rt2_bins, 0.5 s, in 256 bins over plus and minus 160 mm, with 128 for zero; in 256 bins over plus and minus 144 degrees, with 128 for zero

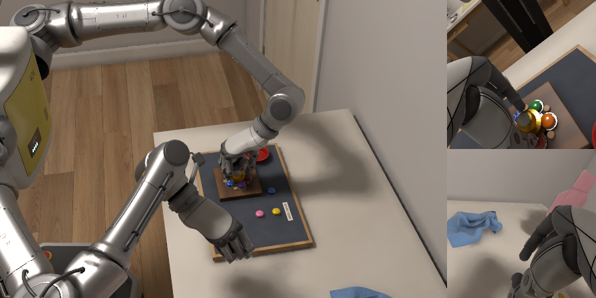R 606 -312 161, 35 -5 -93, 67 -68 29, 9, tips 17 32 122, 18 69 124, 7 47 80, -11 44 71. L 604 16 65, 1 -1 -100, 98 19 0, 21, tips 14 -25 134, 16 -76 136, 7 -47 80, -11 -44 71. Base. Camera 607 -1011 1082, -3 74 -68, 100 2 -2

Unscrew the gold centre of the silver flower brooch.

0 128 128 128 128 128 128 232 128 128 128 128 128 128 128 128 128 128 128 128 128 128 128 128 128 71 204 128 128 128 128 128 128 128 128 128 128 128 128 128 128 128
